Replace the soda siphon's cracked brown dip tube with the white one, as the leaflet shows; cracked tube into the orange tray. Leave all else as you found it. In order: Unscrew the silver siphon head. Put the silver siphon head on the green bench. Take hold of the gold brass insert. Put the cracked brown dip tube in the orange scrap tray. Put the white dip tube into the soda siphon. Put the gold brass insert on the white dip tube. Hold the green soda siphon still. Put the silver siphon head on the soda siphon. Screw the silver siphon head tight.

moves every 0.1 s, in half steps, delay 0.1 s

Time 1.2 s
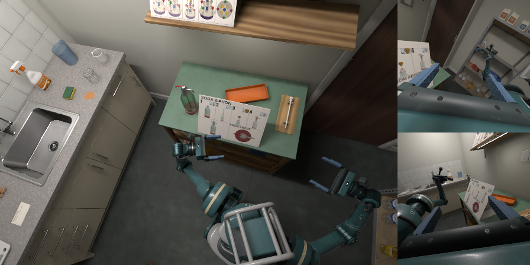C569 R599746285418507557557496582110e642805214 L494746315599507509510470405110e433817306

hold
R500498500 L500498500
R500490500e500490500 L500490500e500490500
R500480500e500480500 L500480500e500480500
R500470500e500470500 L500470500e502470500
R500462500e500462500 L500462500e500462500
R500454500e500456500 L500454500e498454500
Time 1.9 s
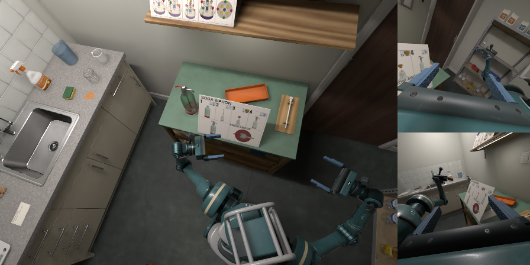C569 R599742285418507557557496582110e642801214 L494743315599507509510470405110e433812307

R500448500e501450502 L500448500e496448501
R500450500e501452502 L500450500e498450501
R500454500e500454502 L500454500e498454501
R500460500e500460500 L500460500e500460500
R500460500e500460500 L500460500e500462500
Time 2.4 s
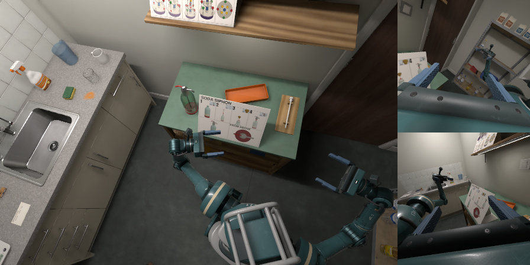C569 R599728285418507557557496582110e642788215 L494729315599507509510470405110e432799307

R500462500e500462498 L500462500e502462500
R500460500e500460500 L500460500e500460500
R500462500e500460500 L500460500e500460500
R500462500e500462500 L500462500e500462498
R500460500e500460500 L500460500e500460500
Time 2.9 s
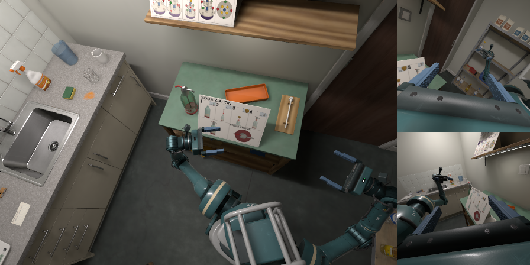C569 R599717285418507557557496582110e642777215 L494718315599507509510470405110e432788307

R500460500e500460500 L500460500e500462500
R500458500e500460500 L500460500e500460500
R500462500e500462500 L500462500e502462500
R500462500e500462500 L500462500e500462500
R500464500e500464498 L500464500e500464498
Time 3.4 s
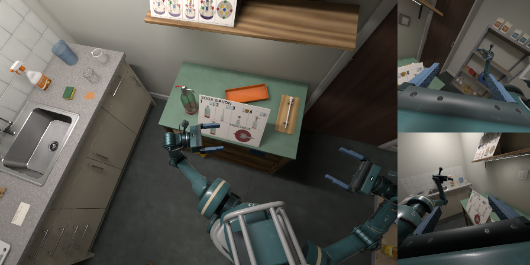C569 R599706285418507557557496582110e642766215 L494707315599507509510470405110e432777307

R500460500e500460500 L500460500e500460500
R500458500e500458500 L500458500e500458500
R500460500e500460500 L500460500e500460500
R500462500e500462500 L500462500e500462500
R500464500e500464500 L500464500e502464500
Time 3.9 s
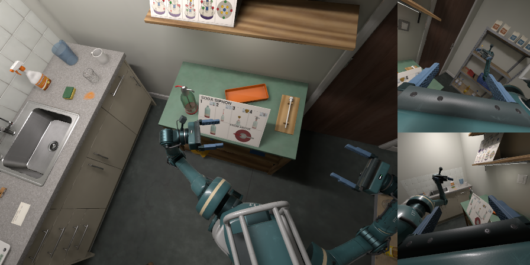C569 R599695285418507557557496582110e642755215 L494696315599507509510470405110e432766307

R500464500e500464498 L500464500e502464499
R500470500e499468496 L500470500e505470497
R500478500e499476496 L500478500e507480497
R500488500 L500488500
L500496500
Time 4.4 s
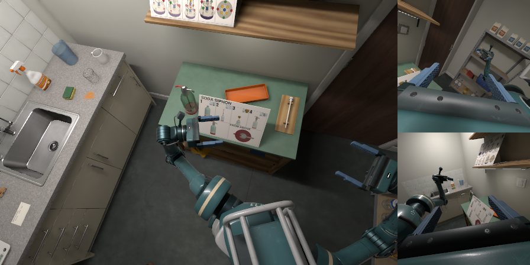C569 R599687285418507557557496582110e642746214 L494688315599507509510470405110e433758306

hold
hold
hold
hold
B500502500
B500504501
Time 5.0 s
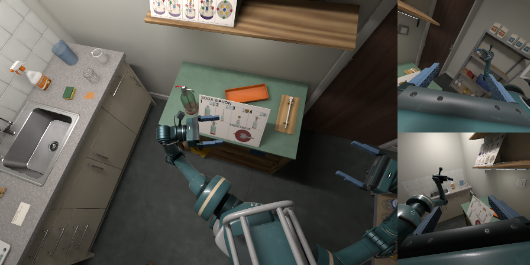C569 R599686285418507557557496582110e642746214 L494687315599507509510470405110e433757306

B500507501
B500509501
R500500500 B499511501
B499513501
B499515502
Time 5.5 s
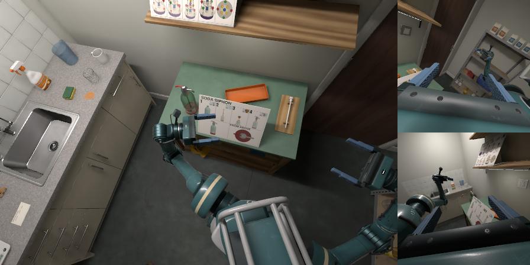C569 R595686288418507557557496582110e639746217 L490687317599507509511470405110e429757308

B500517502
B499519502
B499521502
B499522503
B499524503
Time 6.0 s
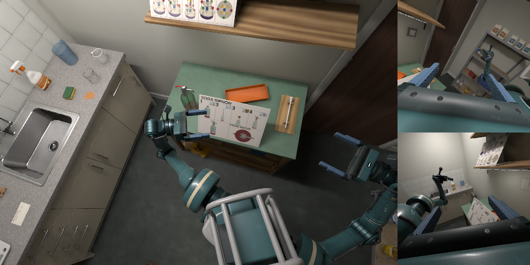C569 R587686294418507556556496583110e631746223 L482687322599507510511470405110e421757313

B499526503
B499528503
B499530504
B499531504
B499532504
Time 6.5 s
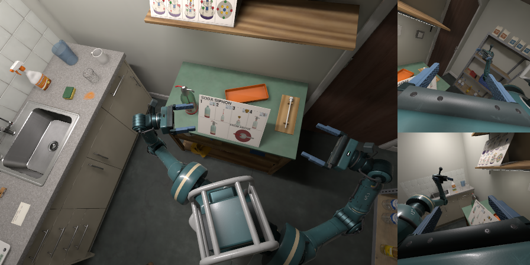C569 R572686304417507555555496583110e618746232 L466687330599507511513470405110e407757320

B498533503
B498535504
B498536504
B499537504
B499537504
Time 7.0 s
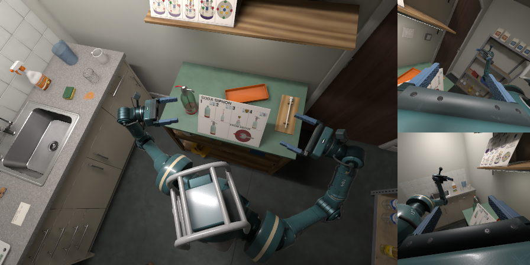C569 R556686313416507554554496584110e602746244 L450687339599507512514470406110e390757328

B498538505
B498539505
B498540505
B498540504
B498540504
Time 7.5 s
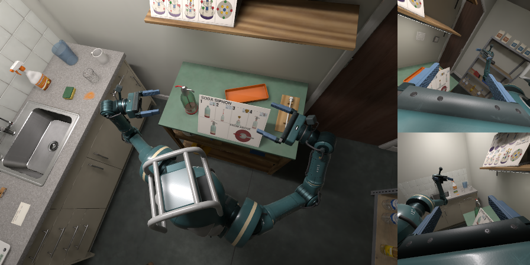C569 R535686327415507552552496585110e584746257 L428687350599507514516470406110e370757338

B499540505
B499540505
B498540505
B498540505
B498540505
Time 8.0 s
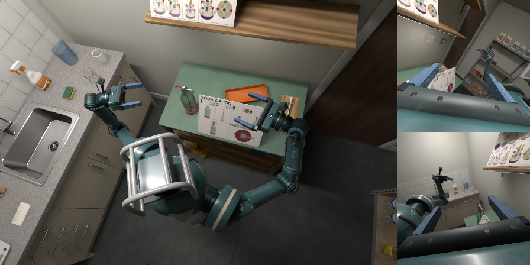C569 R517686338414507551551496586110e565746270 L410687360598507516517470406110e349757347

B498539504
B498538504
B499538504
B499537504
B499536504
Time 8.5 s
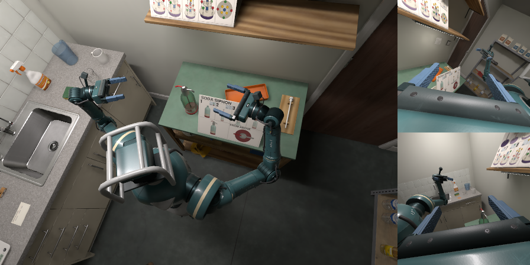C569 R494686351413507549549496587110e546746283 L387687370598507518519470406110e329757356

B498535504
B498534504
B498533504
B499531504
B499530504
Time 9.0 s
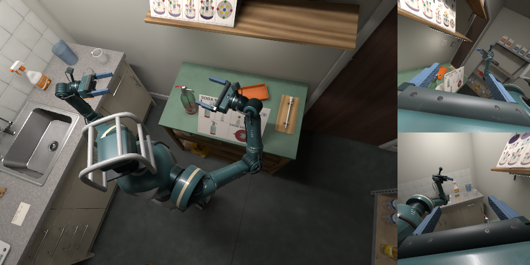C569 R477686361413507548548496588110e529746294 L369687379598507519520470407110e311757363

B499528503
B499527503
B499525503
B499523503
B499521502
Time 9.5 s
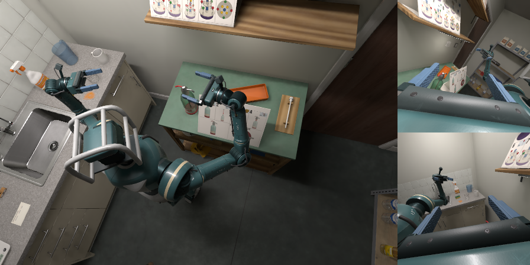C569 R464686368412507547547496588110e515746302 L356687385598507520521470407110e296757369

B499520502
B499518502
B499516502
B500513502
B500511502
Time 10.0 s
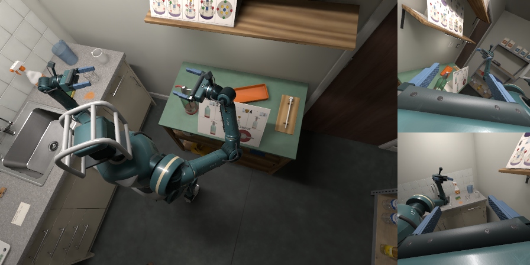C569 R453686373412507546546496589110e506746308 L345687389598507521522470407110e286757373

B500509501
B499507500
B500505500
hold
hold
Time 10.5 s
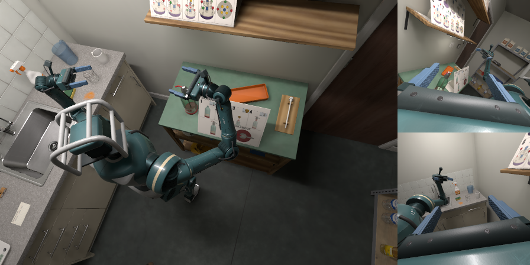C569 R449686375412507546546496589110e501746310 L341687391597507521522470407110e282757375

hold
hold
hold
hold
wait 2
E497507
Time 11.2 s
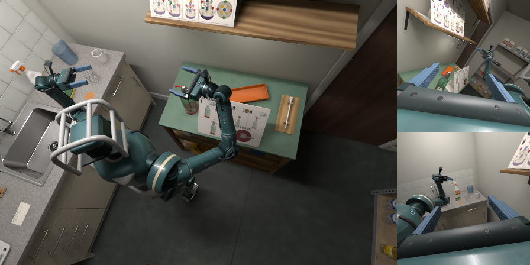C569 R449686375412507546546496589110e501746310 L341687391597507521523470407110e282757375

E488529
E476561
E464591
E457606
E459602
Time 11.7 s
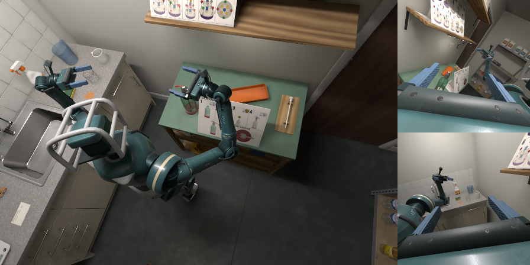C569 R449686375412507546546496589110e501746310 L341687391597507521523470407110e282757375

E468579
hold
hold
hold
hold
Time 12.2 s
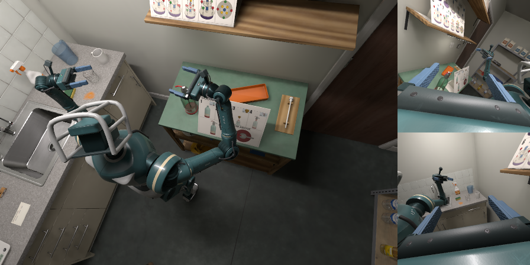C569 R449686375412507546546496589110e501746310 L341687391597507521523470407110e282757375

hold
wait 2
Re507494491
Re522478470
Re529466459
Re530460455
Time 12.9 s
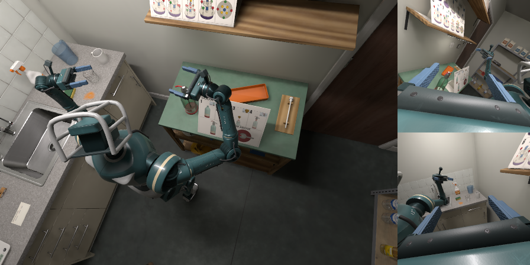C569 R449686375412507546546496589110e503744308 L341687391597507521522470407110e282757375

Re528458453
Re523456458
R500502500e519458462
Re517456460
Re512458467
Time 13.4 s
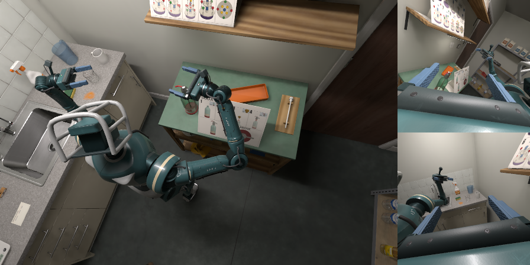C569 R449686375411507546546496589110e510733296 L341687391597507521522470407110e282757375

R502500500e510460469
Re508456471 Le498500500
R500504502498502500500e507464475 L504500502502500500460
R496514502498506498500e503482478 L515500506510502501500
R491532505500510498500e503500476 L533502510520506500500
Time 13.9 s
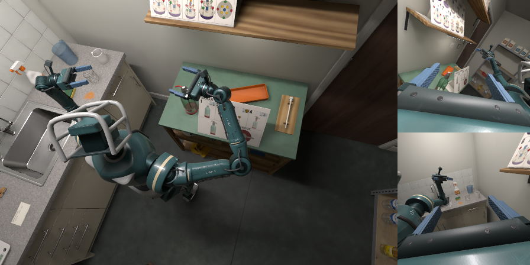C569 R449687376412508547547496588110e513721288 L342687391597507521522472407103e282757375

R483562510500520498500 L560504519536510504500
R476588515500528498500 L585510528549512508500
R470600517502532502500 L601516528559510513500
R468606518503534506500 L607524529562510517500
R468606518505532513500 L608530525562508521500
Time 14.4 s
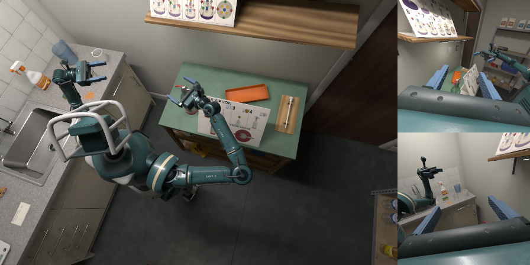C569 R443708379425507566566495575110e513725278 L363689397599507515514514402070e284756379

R470602517506528519500 L606534525559508525500
R472594515506524521500 L596538522555508529500e505438539
R474586515506520521500 L586540518551506530500e527448547
R476588517505518523500 L584542518550508534500e551460558
R476594517505518527500 L588546519554512539500e583474568
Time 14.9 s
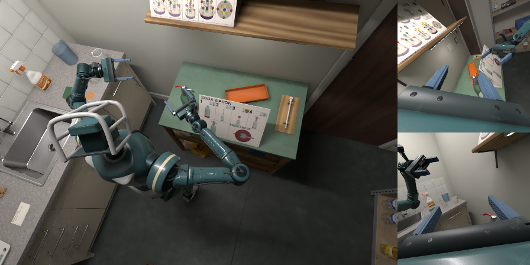C569 R435732383441493581580504559110e512736279 L388698402596523514498559420070e286741388

R476602519501518528500 L591552517555516543500
R476608519499516528500 L589556515555520547500
R478612519495516526500 L583558514552522551500
R482614518491518521500 L575558513548524550500
R486618518484524512500 L569558512544530552500
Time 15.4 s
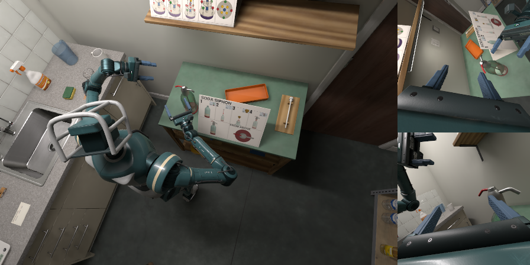C569 R428760389458480589586525546110e499766282 L412712407583552518457582461070e311734404

R491620521477530503500 L563558514542534551500
R500612520474536495500 L557558513538538551500
R506602515471540487500 L549558510534540550500
R511590511470542480500 L545556509530544550500
R513578508473544477500 L539556511526550549500
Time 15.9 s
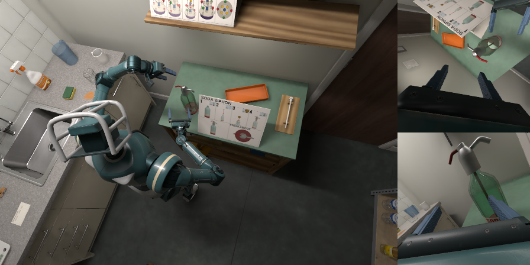C569 R427794394491500600595530508110e483782284 L430729410554581520416552516070e335726409

R515566506475544473500 L533556510520554549500
R518556504477542469500 L527556509515556546500
R516542502483536472500 L523554509509560543500
R512528499488526480500 L519554510505564543500
R508514499493514489500 L511552509499566538500
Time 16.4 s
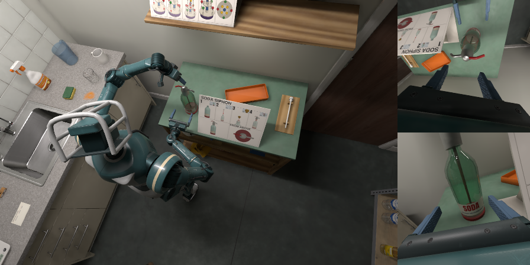C569 R431809395531517594595503468110e468791290 L438745412523597512426509566070e353720407

L507550509494568534500
R500500500 L503542508491558527500
L501528506492542519500
L500514504495524509500
hold
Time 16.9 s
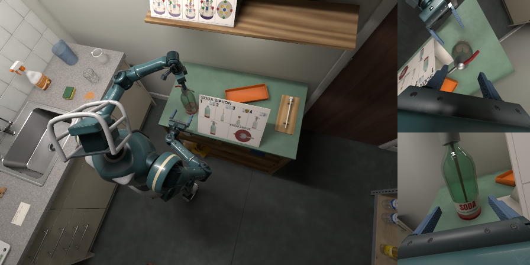C569 R432810395535517592594500465110e465792291 L440755414501600500467500594070e367719403

L500502500500502500500
hold
hold
R508498515500502500500 L501514494502500500490
R516498534 L501530488
R527500558 L501548490
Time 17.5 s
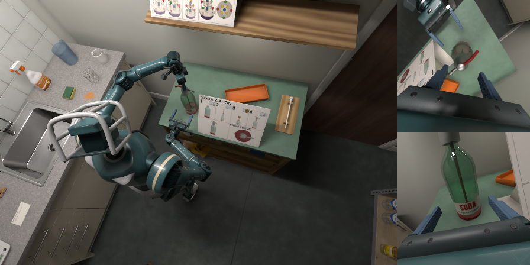C569 R433810396535517592593500464110e465792291 L440757414500600500469500595069e367720402

R533506574 L499562494
R531508578 L498562496
R526510570 L500550498
R518508549 L500532500
R513506528 L500518500
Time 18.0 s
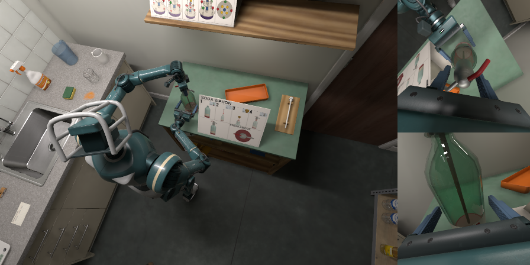C569 R440811412536517592593500464110e463789303 L440770412500600500469500595060e366727403

R507504513 L500508500
hold
hold
R498498500500500500470 L500500500500500500472
hold
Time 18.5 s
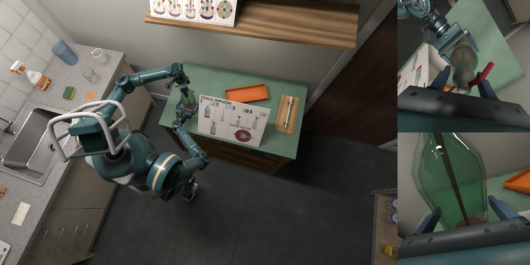C569 R442812418536518592593500464110e463788306 L440774412500600500469500595060e365729403

R500500500
hold
hold
hold
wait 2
L500498500500484500500
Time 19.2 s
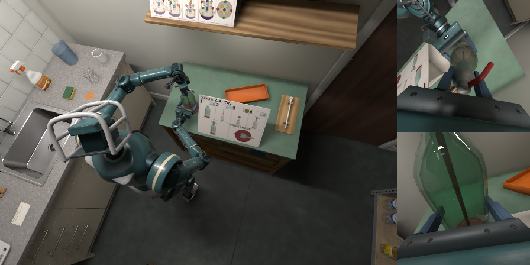C569 R442812418536518592593500464094e462788306 L440774412500600500469500595043e365729403

L500498500500466500500
L500498500500444500500
L502498500502426500500
L502498500502418500500
L502498502502416498500
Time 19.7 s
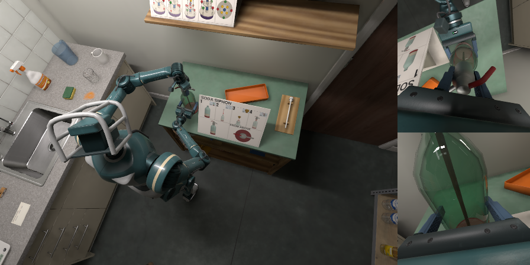C569 R442812418535517592594500465094e463788306 L440774412500600500430500572042e366729403

L500498502502416498500
L500498502500420500500
L500498502500436500500
L500500500500454500515
L500500500500474500500
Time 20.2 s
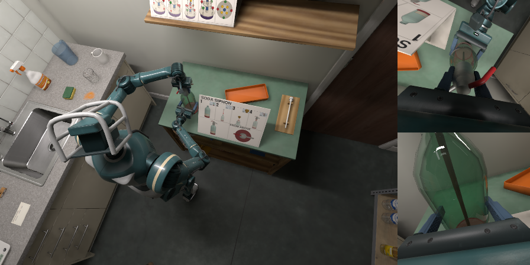C569 R442812418535518592593500464094e463788306 L440774412500600500401500511043e366730402

L500500500
hold
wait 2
L502470500
L502438500
L502422498504500497500
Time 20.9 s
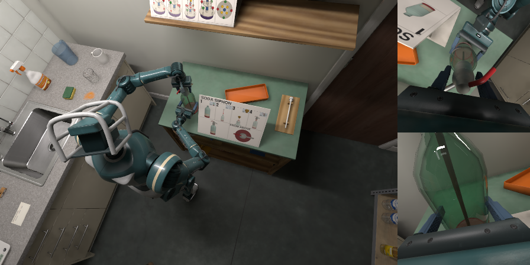C569 R442812418535517592593500464094e463788306 L440771412500600500400500504057e366729402

L500428496507500493460
L500450482507500489460
L501478462510500487460
L508500453512500485460
L518516454510500485462
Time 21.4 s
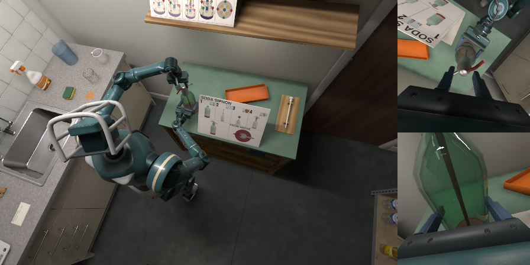C569 R442812418535517592593500464094e463788306 L440756408508599507400507504038e363722404

L530534471510502487500
L541548493509502489500
L546552522505500493500
L541544545
L522526571
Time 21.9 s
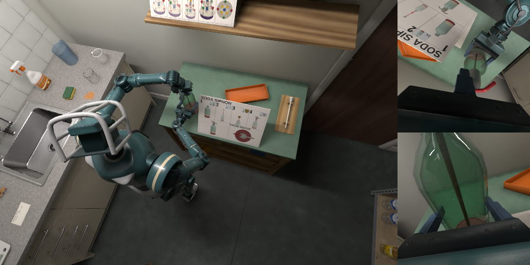C569 R442812418535517592593500464094e463788306 L449765404519597515402518505000e364728403

L500508587
L466498583502498500500
L436496561e439506521
Re504498502 L416498528e419516525
L410500493
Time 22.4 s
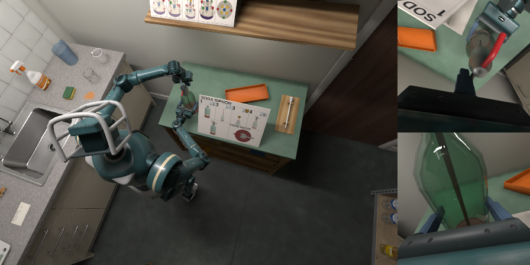C569 R442812418535517592593500464094e463788306 L447769421519597515402518505000e360728405

L425500455498498500500
L448500425
L486502412
L523502412
L559500430
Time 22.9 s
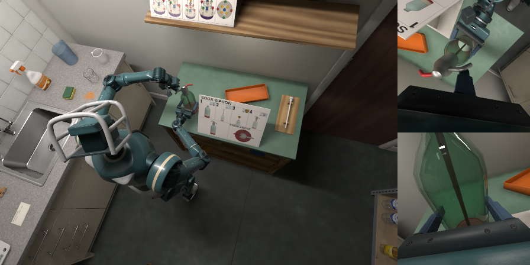C569 R442812418535517592593500464094e463787306 L429768410520597516402520503000e344732408

L581498461
L589498500500498500500
R500502500500500500500 L582498536
L556498567
L526498586500500498500
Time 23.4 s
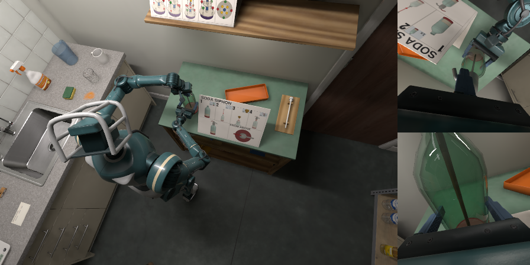C569 R442812418536517592593500464094e463787306 L448768404518597515402518502000e364730403

L486498587500498498500
L453498577
L426498548
L412500512
L415500474500498500500e415518518
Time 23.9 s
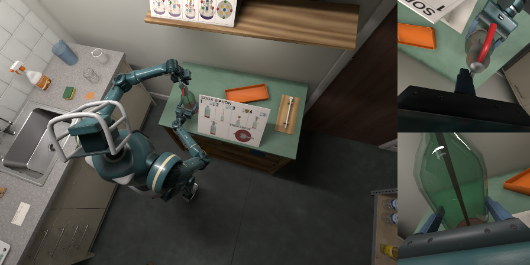C569 R442812418535517592593500464094e463787306 L443768423519597515402519502000e358728405

L433502440
L467502418
L503502410498500502500
L542500420
L571500442498498502500
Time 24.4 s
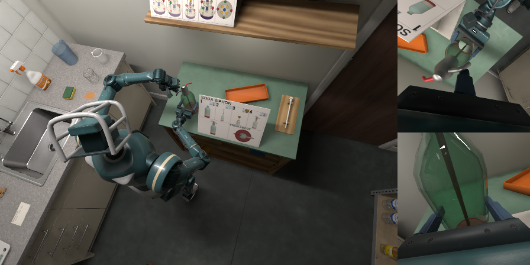C569 R442812418535517592593500464094e463788306 L429767410520597516402520501000e345732408

L587498480
L587498516
L570498555500500498500
L543498580
L505498589
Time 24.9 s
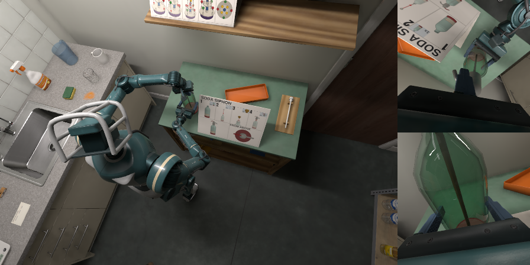C569 R442812418535517592593500464094e463788306 L450767406518597515402519499000e365729403

L470496585502498498500
L436498563
L416500532500498498500
L412502492e413516522
L423502457e424520513
